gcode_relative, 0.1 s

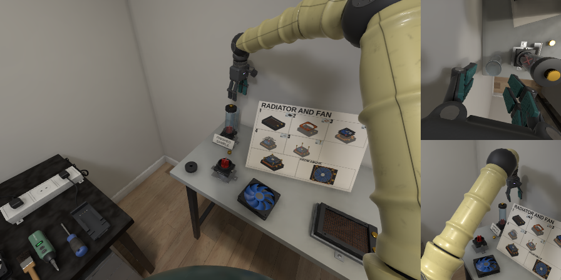R 953 -98 224, 14 -4 -99, -69 71 -13, 66. Base. Camera 136 5 587, 77 4 -64, 5 -100 0

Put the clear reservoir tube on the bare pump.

G91 G1 X1.1 Y-0.7 Z-13.6 A1.3 B1.6 C-1.3 S66.3
